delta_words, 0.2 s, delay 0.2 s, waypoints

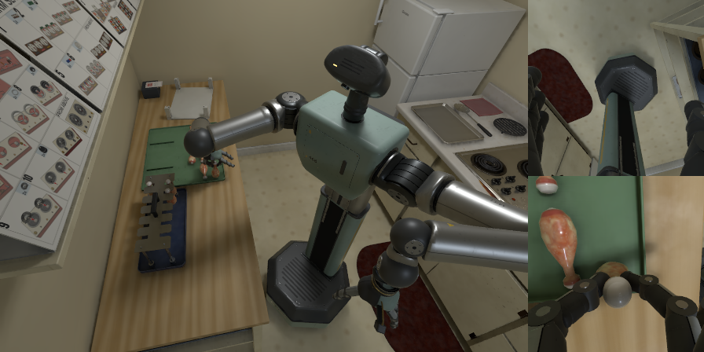R -240 1020 1011, 0 97 22, 98 -4 18, 7, tips 0 -14 145, 23 90 138, 0 11 146, -23 91 139. L 282 775 243, 0 100 0, -95 1 32, 126, tips 0 76 145, 23 -74 147, 0 -74 147, -23 -74 147. Base. Camera 1106, 1 74 68, 100 -1 0

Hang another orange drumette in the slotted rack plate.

R left 4 near 8 tipaway 6 tipright 3 close 7t500502499i500500500m500496499r500504497 L right 0 tipaway 0 B500499500
